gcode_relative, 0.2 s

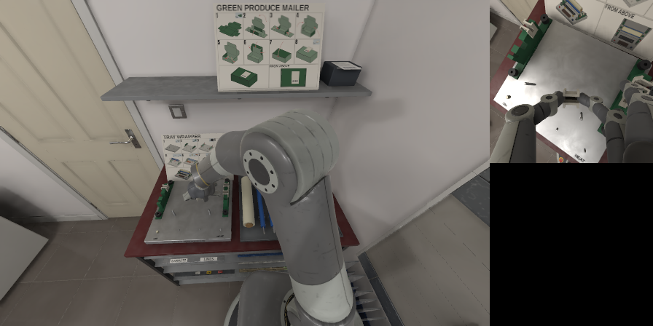R 461 433 151, 26 34 -90, 57 -81 -14, 22, tips 0 -24 175, 30 95 177, 0 21 178, -30 95 176. Base. Camera 22 165 816, 72 7 -69, 10 -99 0

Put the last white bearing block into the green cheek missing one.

G91 G1 X2.9 Y38.1 Z-0.4 A0.7 B-0.6 C-5.2 S7.4
